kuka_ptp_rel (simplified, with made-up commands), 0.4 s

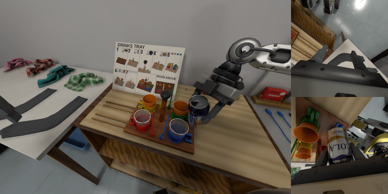R joints 122 79 -119 122 -56 81 117, 311 -245 165, -18 44 -88, -97 -23 8, 64. L joints 118 71 -95 119 -71 105 -131, 345 300 243, 0 0 -100, 0 100 0, 75. Torso joints 344. Base. Head -13 41. Camera 122 -19 445, 73 -16 -66, -22 -98 0

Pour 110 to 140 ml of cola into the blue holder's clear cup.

R: PTP_REL {A1 2.00, A2 -13.83, A3 -6.38, A4 3.81, A5 -13.30, A6 3.05, A7 17.02}
R: GRIP(57.5)
L: PTP_REL {A1 0.07, A2 -0.04, A3 0.04, A4 -0.01, A5 0.07, A6 0.07, A7 0.05}
